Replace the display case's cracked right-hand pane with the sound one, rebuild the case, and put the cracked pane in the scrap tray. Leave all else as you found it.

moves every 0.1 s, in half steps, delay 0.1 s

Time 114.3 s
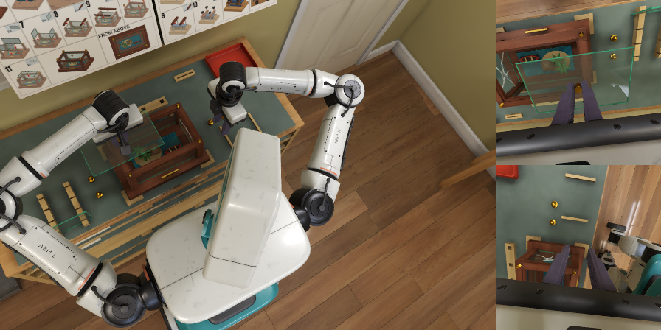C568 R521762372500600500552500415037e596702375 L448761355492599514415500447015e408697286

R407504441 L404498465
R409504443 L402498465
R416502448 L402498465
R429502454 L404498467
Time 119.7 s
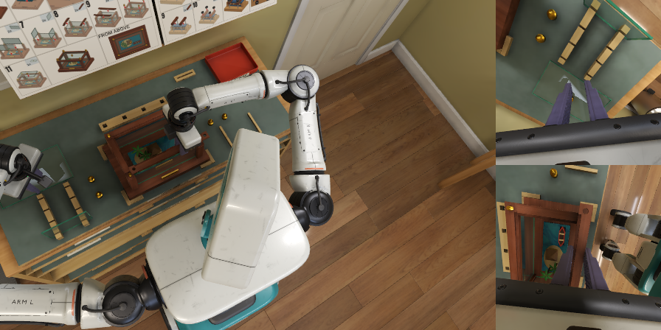C568 R498766358500600500552500415021e574700377 L398781324495600506490506401026e393713244

R590500554 L564470442493410489500
R590500554e594508492 L555474451493424491500
R590500554 L532484470495454495500
R590500552
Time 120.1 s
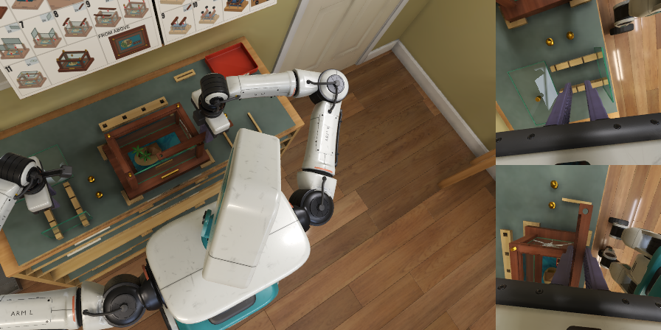C568 R515766368499600500552500415021e590702377 L410775313499600501545502411026e393713239

R588500554
R588500554
R588500554
R588502554
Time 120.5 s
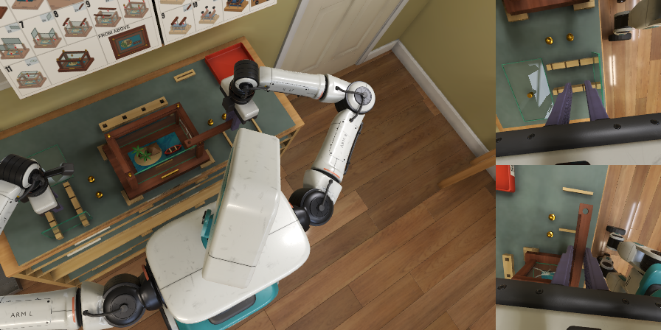C568 R537766381499600499552500415021e613708370 L411774312500600500552500414026e393713239

R582518551
R573538544
R545566526e531522482
R519590511e515522492
